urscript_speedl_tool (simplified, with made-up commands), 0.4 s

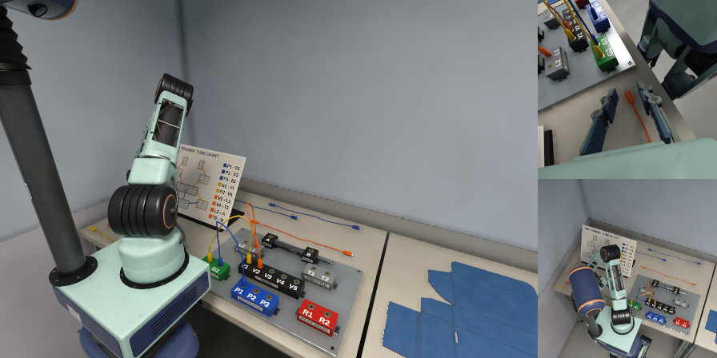R -304 561 713, 53 71 -47, -66 0 -75, 43. Base. Camera 617, 1 39 92, 100 -2 0

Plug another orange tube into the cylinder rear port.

speedl(in_tool([-0.042, -0.002, 0.046, 0.00, 0.00, 0.00]), a=5)
rq_move(204)
set_base([0.000, 0.000, 0.000])
